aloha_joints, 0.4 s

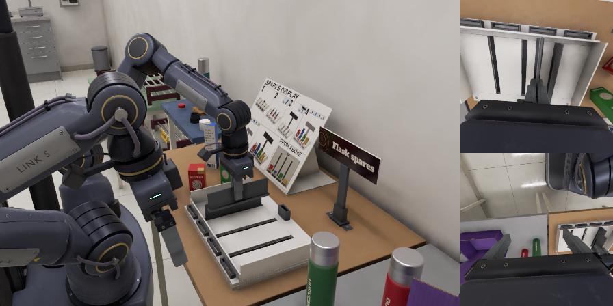R joints -21 -46 -15 111 -33 102 -3, 165 -381 293, 21 0 -98, 0 100 0, 110. L joints -20 44 25 91 -37 66 61, 431 -41 107, 3 0 -100, -1 100 0, 2. Torso joints 466. Base. Camera 64 -886 667, 35 84 -43, 92 -39 -3
[-0.352, 0.770, 0.430, 1.583, -0.640, 1.155, 1.066, 0.02, -0.370, -0.806, -0.268, 1.945, -0.577, 1.778, -0.052, 1.00, 0.466, 0.000, 0.000, 0.000]

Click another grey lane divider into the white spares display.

[-0.403, 0.921, 0.404, 1.516, -0.698, 1.087, 1.133, 0.00, -0.370, -0.805, -0.266, 1.943, -0.576, 1.779, -0.051, 1.00, 0.465, 0.000, 0.000, 0.000]
